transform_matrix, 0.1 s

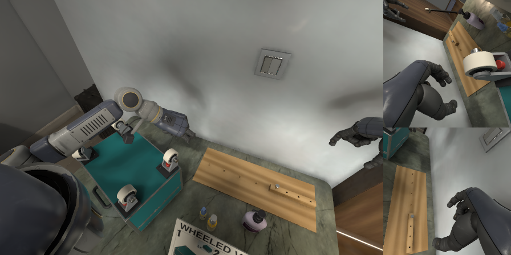R 499 -277 361, 0 0 -100, 55 84 0, 48, tips 15 4 124, 15 90 125, 6 44 74, -10 40 66, -21 39 59. L 467 212 255, 40 -3 -92, -1 100 -3, 36, tips 15 -24 123, 23 -74 125, 6 -75 124, -10 -40 65, -21 -40 59. Base. Camera 107 28 740, 63 24 -74, 36 -93 0
right matrix: -0.835 0.550 0.004 0.499 0.550 0.835 0.002 -0.277 -0.002 0.004 -1.000 0.361; gripper: 0.048; thumb: 0.015 0.004 0.124; index: 0.015 0.090 0.125; middle: 0.006 0.044 0.074; ring: -0.010 0.040 0.066; little: -0.021 0.039 0.059
left matrix: -0.917 -0.007 0.400 0.467 -0.019 0.999 -0.026 0.212 -0.399 -0.031 -0.916 0.255; gripper: 0.036; thumb: 0.015 -0.024 0.123; index: 0.023 -0.074 0.125; middle: 0.006 -0.075 0.124; ring: -0.010 -0.040 0.065; little: -0.021 -0.040 0.059
base: 0.000 0.000 0.000

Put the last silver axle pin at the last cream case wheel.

right matrix: -0.835 0.550 0.003 0.499 0.550 0.835 0.003 -0.276 -0.001 0.005 -1.000 0.361; ring: -0.010 0.040 0.067
left matrix: -0.917 -0.104 0.385 0.476 -0.110 0.994 0.007 0.154 -0.383 -0.036 -0.923 0.234; gripper: 0.045; thumb: 0.015 -0.016 0.124; index: 0.023 -0.077 0.125; middle: 0.006 -0.077 0.125; ring: -0.010 -0.040 0.066
